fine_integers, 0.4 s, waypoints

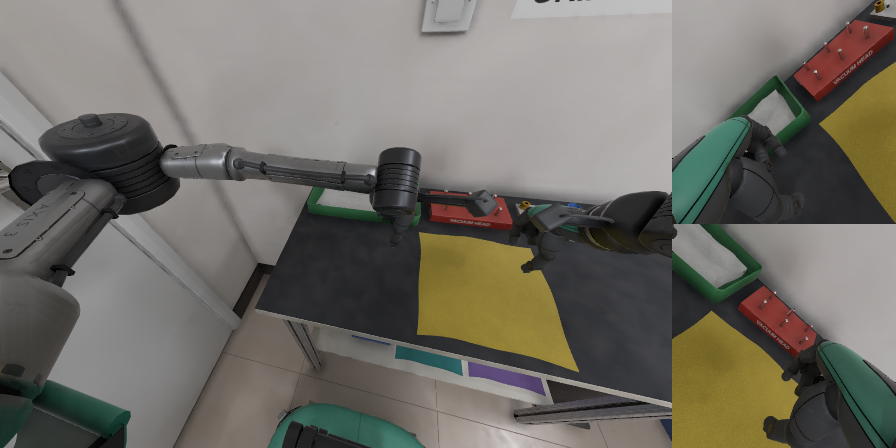R 492 -236 86, 0 -1 -100, 100 10 0, 30, tips 15 16 124, 15 78 125, 6 44 75, -10 40 66, -21 39 60. L 499 -10 87, 0 0 -100, -100 7 0, 30, tips 15 -15 124, 15 -78 125, 6 -43 74, -10 -40 66, -21 -39 59. Base. Head 14 35. Camera 173 21 444, 65 20 -73, 24 -97 -5
49203,-23643,8597,21083,23253,-113,3028,1489,1558,12410,1477,7816,12512,632,4356,7457,-978,4047,6643,-2144,3877,5971,49949,-991,8675,-21457,22944,29,3017,1481,-1532,12429,1490,-7785,12514,579,-4313,7406,-987,-4010,6597,-2119,-3875,5938,0,0,0,2481,6192

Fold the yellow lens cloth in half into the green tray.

45967,-30687,4783,21095,23277,-173,3043,1497,1537,12410,1480,7822,12510,630,4354,7465,-980,4051,6644,-2125,3874,5981,46841,-8966,4866,-21458,22964,23,2994,1493,-1557,12427,1450,-7805,12510,573,-4317,7328,-991,-4010,6649,-2089,-3877,5939,4,19,-2,2481,6190
